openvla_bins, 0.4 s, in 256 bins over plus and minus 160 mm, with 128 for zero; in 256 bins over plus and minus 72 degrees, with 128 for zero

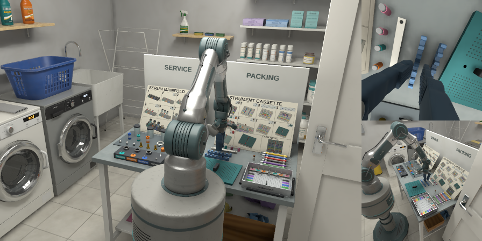R 205 150 1638, -2 93 37, -35 34 -87, 19. Base. Camera 786, 2 -93 -37

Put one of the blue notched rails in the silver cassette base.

128 129 129 128 128 128 54 128 128 128
